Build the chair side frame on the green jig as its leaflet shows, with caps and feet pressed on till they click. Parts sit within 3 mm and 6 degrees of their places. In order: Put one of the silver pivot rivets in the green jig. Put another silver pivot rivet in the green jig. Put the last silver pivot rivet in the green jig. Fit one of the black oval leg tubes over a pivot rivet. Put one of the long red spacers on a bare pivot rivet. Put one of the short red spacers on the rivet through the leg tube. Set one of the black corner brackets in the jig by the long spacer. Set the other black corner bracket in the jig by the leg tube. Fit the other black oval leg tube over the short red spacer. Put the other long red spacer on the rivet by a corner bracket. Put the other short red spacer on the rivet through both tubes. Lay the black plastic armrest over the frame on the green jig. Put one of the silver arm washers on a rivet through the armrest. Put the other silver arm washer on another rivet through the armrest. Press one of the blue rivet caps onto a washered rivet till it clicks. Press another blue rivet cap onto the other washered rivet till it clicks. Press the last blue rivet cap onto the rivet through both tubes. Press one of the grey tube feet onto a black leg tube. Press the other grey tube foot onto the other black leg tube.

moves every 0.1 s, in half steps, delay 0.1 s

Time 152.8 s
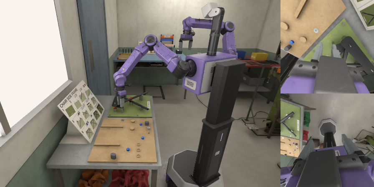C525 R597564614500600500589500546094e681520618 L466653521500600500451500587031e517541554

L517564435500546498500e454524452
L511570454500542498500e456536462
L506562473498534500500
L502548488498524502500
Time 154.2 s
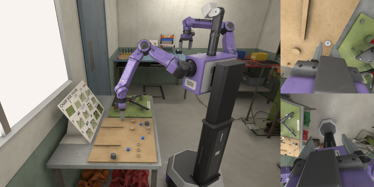C525 R597564614500600500589500546094e681520618 L468668510500600500484500599031e508548545

L501532504
L501534504
L500528502
L500520502
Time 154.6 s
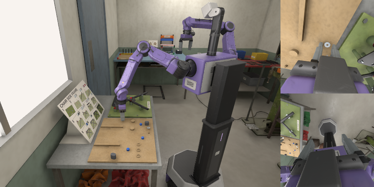C525 R597564614500600500589500546094e681520618 L468673510500600500484500599031e506551544

hold
hold
L500500500
L500500500500500502497
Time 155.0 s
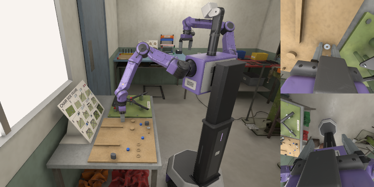C525 R597564614500600500589500546094e681520618 L468675511500600500483500599031e505552543

hold
hold
L500498500500500500497
hold
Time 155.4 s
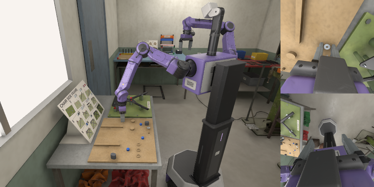C525 R597564614500600500589500546094e681520618 L468675510500600500483500599025e505552543

L500500500500500500497
hold
L502500500500500500497
hold
hold
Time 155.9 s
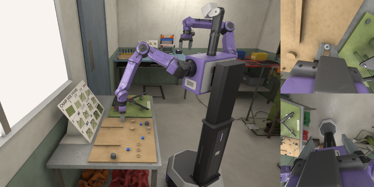C525 R597564614500600500589500546094e681520618 L468675510500600500483500599021e505552543

L500496500
L500484500
L499466504
L490438518
L479418537e541462544
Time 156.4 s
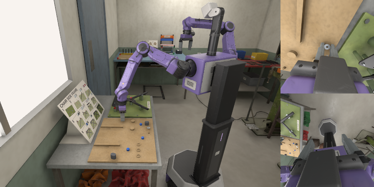C525 R597564614500600500589500546094e681520618 L468672511500600500483500599021e507549544

L464410568
L451416592
L442428610
L438442614
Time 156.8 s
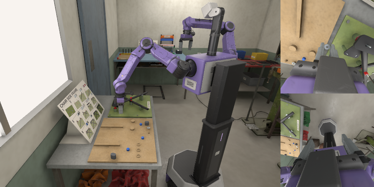C525 R597564614500600500589500546094e681520618 L463659521499600500483500599021e514544553

L445454605e522510541
L452466588
L466478568
L475488548
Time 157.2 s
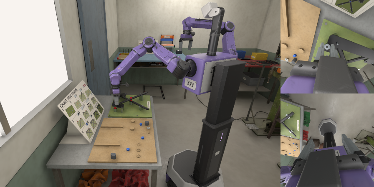C525 R597564615500600500589500546094e681520618 L454651537500600500483500599021e518546559

L486498528
L490502516
hold
hold
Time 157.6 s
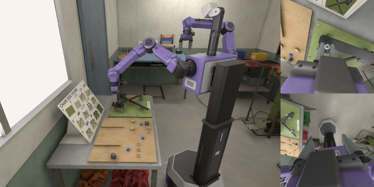C525 R597564614500600500589500546094e681520618 L451651542500600500483500599021e517547559

hold
hold
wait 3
L502502500500500500490
L502506500500500500490
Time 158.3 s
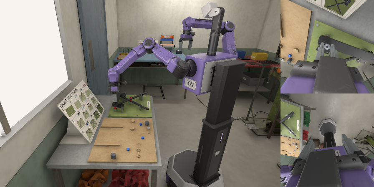C525 R597564614500600500589500546094e681520618 L451651542500600500483500599021e517547559

L502510500500500500490
L500512500
L500512500
L500514500
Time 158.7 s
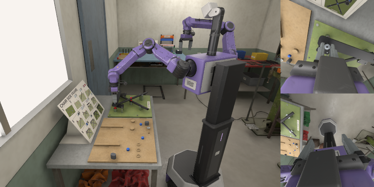C525 R597564614500600500589500546094e681520618 L451653542500600500483500599020e517548559

L502514500
L502514500
L500512500
L500512500
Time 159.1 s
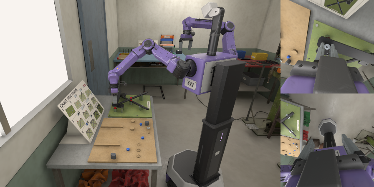C525 R597564614500600500589500546094e681520618 L451655542500600500483500599020e516549559

L500512500
L500510500
L500508500
hold
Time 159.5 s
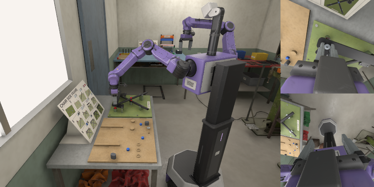C525 R597564614500600500589500546094e681520618 L451657542500600500483500599020e516550559

hold
hold
hold
L500500500500500500510
L500500500500500500506
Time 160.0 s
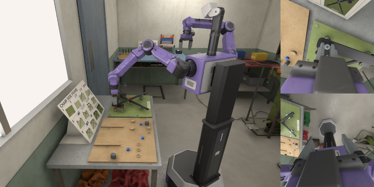C525 R597564614500600500589500546094e681520618 L451657542500600500483500599031e515550559

hold
hold
L502490500
L502476500
L514462488e519474503
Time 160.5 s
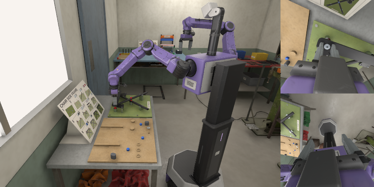C525 R597564614500600500589500546094e681520618 L451657542500600500483500599026e516549559

L537454464
L566462438500500500504
L589482418
L603504406e521452479
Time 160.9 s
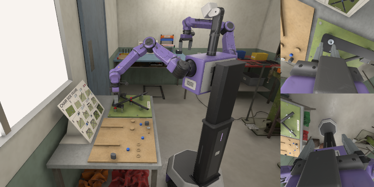C525 R597564615500600500589500546094e681520618 L457650536499600500483500599030e520542558

L609520401e510462474
L610528399
L610530399498500498500
L610530399
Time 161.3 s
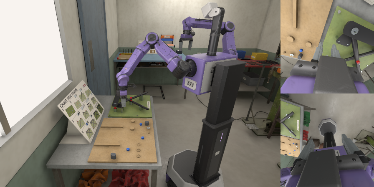C525 R597564615500600500589500546094e681520618 L474653521499600501484499599030e521536553

L612530398e480476432
L610530399e476480421
L610532399e472484409
L609532401e470488395
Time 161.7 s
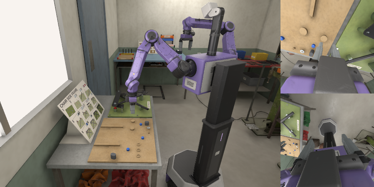C525 R597564614500600500589500546094e681520618 L491658505499600500484500599030e517532540

L609534403e471496385
L600534412e473504389
L588536424e475514401
L566532444e477522427
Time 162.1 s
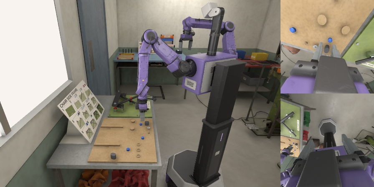C525 R597564614500600500589500546094e681520618 L507663490500600500483500599030e513532522

L545530461e477526455
L527524476e479526479
L514518488e483524496
Le489516506
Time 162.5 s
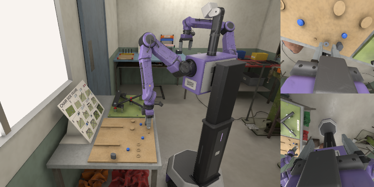C525 R597564614500600500589500546094e681520618 L515668484500600500484500599030e510536517

hold
hold
L500500500
hold
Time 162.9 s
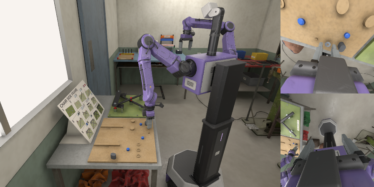C525 R597564614500600500589500546094e681520618 L515668483500600500484500599030e509537517

hold
L500508502
L501516504
L501522504
L498522502
L498516500
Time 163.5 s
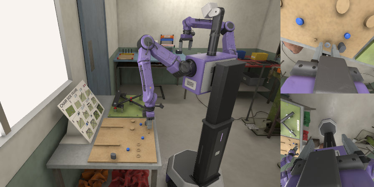C525 R597564614500600500589500546094e681520618 L515671484500600500484500599030e507539516

L500512500
hold
hold
L500500500
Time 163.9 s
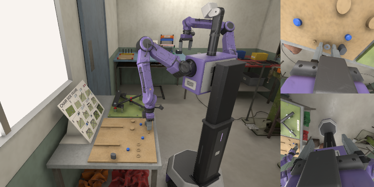C525 R597564614500600500589500546094e681520618 L515673484500600500484500599030e507540515

L500500500500500500469
hold
hold
hold
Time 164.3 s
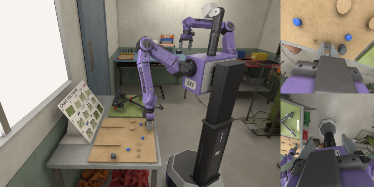C525 R597564614500600500589500546094e681520618 L515673484500600500484500599020e507540515

L500496500
L500484500
L497470507
L484452531
L468442559
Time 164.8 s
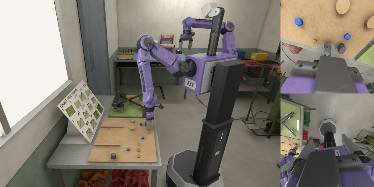C525 R597564614500600500589500546094e681520618 L515669485500600500484500599020e509537518

L453446590
L442456612
L433470623e547478610
L430478630e546494617
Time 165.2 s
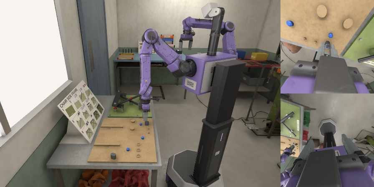C525 R597564615500600500589500546094e681520618 L506661500500600499484501599020e517529532

L431482632502500500500e546506617
L431484634e549512612
L431484634e550518604
L431484634e548524594
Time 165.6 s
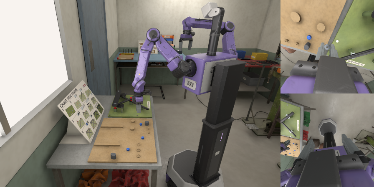C525 R597564614500600500589500546094e681520618 L495659521500600499484501599020e525531551

L431484634e545528582
L431486634e541530573
L431486634e534534564
L431484634e526536553
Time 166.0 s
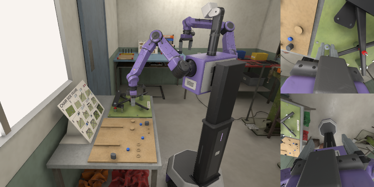C525 R597564614500600500589500546094e681520618 L484656542500600499484501599020e532535563

L429484634e519538546
L429484632e510542539
L429484632e503544534
L431484632e496546529
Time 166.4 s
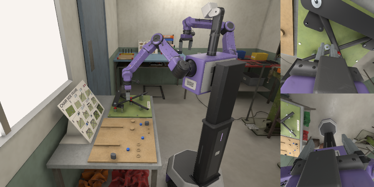C525 R597564615500600500589500546094e681520618 L473654562500600499484501599020e534542571

L431484632e487550524
L431484632e478554517
L432486629e472560512
L433488623e464564505
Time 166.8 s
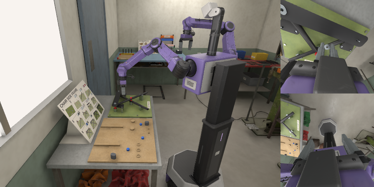C525 R597564615500600500589500546094e681520618 L462652583500600499484501599020e531550574

L443490606e462562502
L452494588
L465498564
L476502544
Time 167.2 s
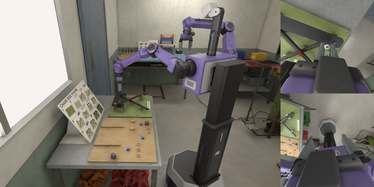C525 R597564615500600500589500546094e681520618 L454650599500600499484501599020e526560574

L483504525
L492504513
hold
L498502502
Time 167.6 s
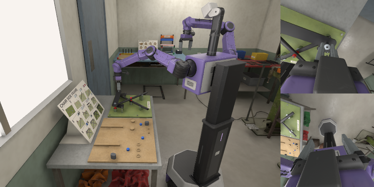C525 R597564615500600500589500546094e681520618 L452651602500600500483500599020e524563573

hold
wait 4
L502502500
L502506500
L502510500
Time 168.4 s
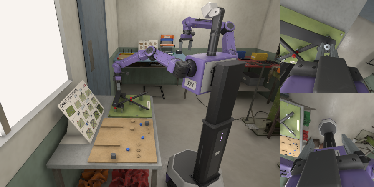C525 R597564614500600500589500546094e681520618 L452652602500600500483500599020e524563573

L502514500
L500514500
L500516500
L500516500
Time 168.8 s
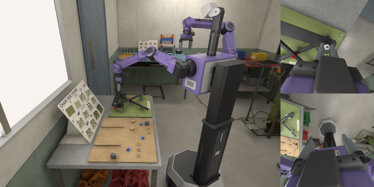C525 R597564615500600500589500546094e681520618 L452654602500600500483500599020e523565574

L500516500
L500514500
L500512500
hold
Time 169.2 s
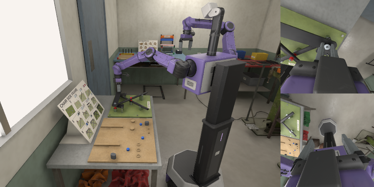C525 R597564615500600500589500546094e681520618 L452656602500600500483500599020e523566574

L502506500
hold
hold
L500500500
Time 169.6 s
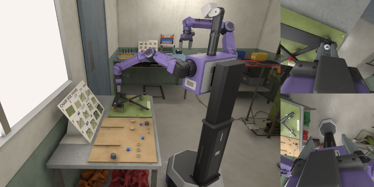C525 R597564615500600500589500546094e681520618 L452657602500600500483500599020e523566574

hold
L500500500500502500510
L500500500500502500506
hold
L500498500500500500500
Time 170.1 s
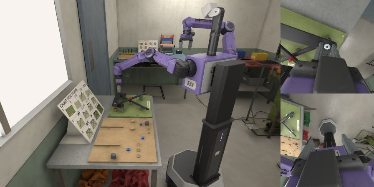C525 R597564614500600500589500546094e681520618 L452657602500600500484500599026e523567574

L500496500
L500484500
L503470495500498500500
L514456472500494500500
L528452443500490500506e535430505
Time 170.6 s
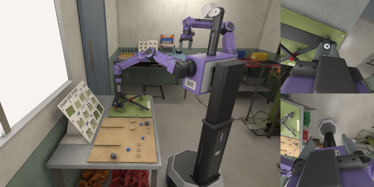C525 R597564615500600500589500546094e681520618 L452655602500600500484500599026e524563574

L543466409500486500500e545422505
L554484387500484500500e547426503
L560504372500482500500e540434496
L561516368500482498500e529444490
